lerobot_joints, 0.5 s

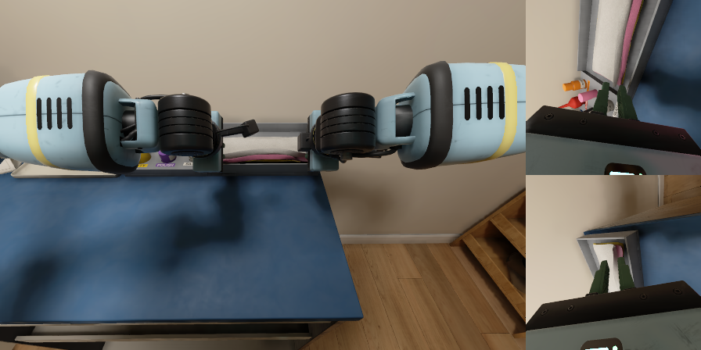R joints 140 32 -107 112 -123 72 -1, 603 -115 88, 68 0 -73, -73 1 -68, 17. L joints 133 31 -100 111 54 -77 -3, 604 103 87, 69 -1 -73, -73 0 -69, 16. Torso joints 336. Base. Head 0 45. Camera 219 0 389, 71 0 -71, 0 -100 0
{"right_j1.pos": 139.6, "right_j2.pos": 31.6, "right_j3.pos": -107.0, "right_j4.pos": 111.8, "right_j5.pos": -122.9, "right_j6.pos": 71.7, "right_j7.pos": -0.8, "right_grip.pos": 15, "left_j1.pos": 133.2, "left_j2.pos": 31.1, "left_j3.pos": -99.7, "left_j4.pos": 111.0, "left_j5.pos": 54.1, "left_j6.pos": -76.6, "left_j7.pos": -3.2, "left_grip.pos": 15, "t1.pos": 335.9, "forward.pos": 0.0, "left.pos": 0.0, "turn_left.pos": 0.0, "pan.pos": -0.1, "tilt.pos": 45.0}

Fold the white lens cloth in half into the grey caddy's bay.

{"right_j1.pos": 145.6, "right_j2.pos": 34.0, "right_j3.pos": -103.8, "right_j4.pos": 117.4, "right_j5.pos": -109.3, "right_j6.pos": 76.5, "right_j7.pos": -2.7, "right_grip.pos": 40, "left_j1.pos": 138.7, "left_j2.pos": 32.9, "left_j3.pos": -95.9, "left_j4.pos": 116.1, "left_j5.pos": 68.2, "left_j6.pos": -82.6, "left_j7.pos": -4.4, "left_grip.pos": 40, "t1.pos": 335.4, "forward.pos": 0.0, "left.pos": -0.1, "turn_left.pos": 0.0, "pan.pos": -0.1, "tilt.pos": 45.0}
